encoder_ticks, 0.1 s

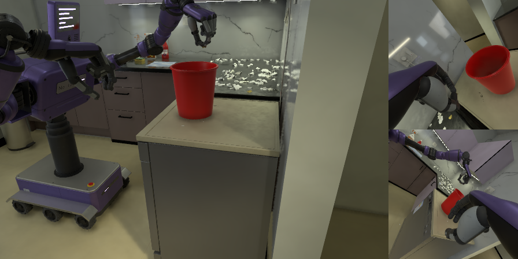R joints 95 59 -23 93 110 -91 -31, 759 -472 1076, 30 25 -92, 33 88 35, 36, tips 26 51 217, 41 113 219, 11 113 219, -17 70 115, -37 68 105. L joints 126 17 -57 57 71 -85 5, 1022 149 1163, 21 -1 -98, -83 53 -19, 0, tips 29 -71 196, 33 -92 198, 11 -79 109, -18 -75 98, -39 -74 89. Torso joints 131. Camera 1383 -1312 1347, -26 87 -42, 96 27 -2
3131,2714,1784,3102,3296,1008,1701,36,26,51,217,41,113,219,11,113,219,-17,70,115,-37,68,105,3487,2237,1405,2701,2852,1083,2108,0,29,-71,196,33,-92,198,11,-79,109,-18,-75,98,-39,-74,89,131

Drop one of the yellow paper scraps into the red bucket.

3130,2714,1785,3102,3297,1009,1700,36,26,51,217,41,113,219,11,114,219,-18,70,115,-37,68,105,3491,2195,1398,2692,2829,1108,2141,0,31,-84,189,35,-79,191,11,-79,109,-18,-76,97,-38,-73,89,131
